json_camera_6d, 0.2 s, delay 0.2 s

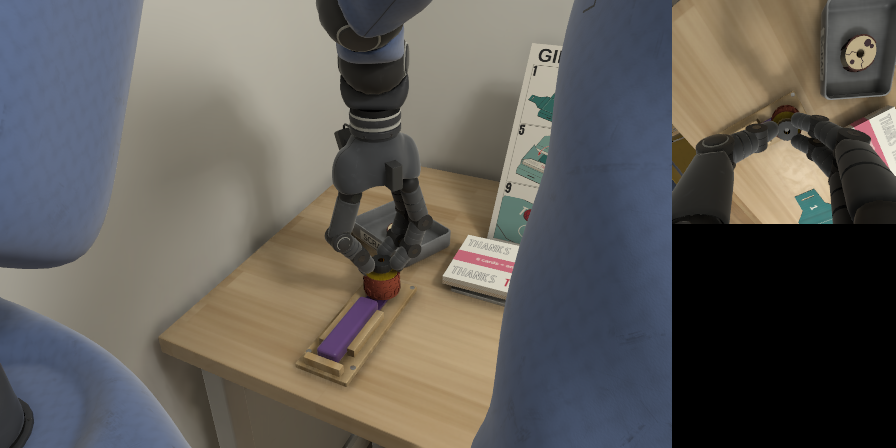R 55 42 830, 5 84 53, 89 -28 36, 16, tips 0 -19 176, 15 18 177, -15 20 177. Camera 553, -6 -84 -53
{"arm": {"position": [0.055, 0.042, 0.830], "rotation": [-0.451, -0.455, 0.768, 0.891, -0.282, 0.356], "gripper": 0.016, "thumb": [0.000, -0.019, 0.176], "index": [0.015, 0.018, 0.177], "middle": [-0.015, 0.020, 0.177]}}

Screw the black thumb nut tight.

{"arm": {"position": [0.055, 0.040, 0.833], "rotation": [0.353, -0.515, 0.782, 0.934, 0.146, -0.326], "gripper": 0.000, "thumb": [0.000, 0.008, 0.163], "index": [0.015, -0.001, 0.169], "middle": [-0.015, -0.002, 0.168]}}
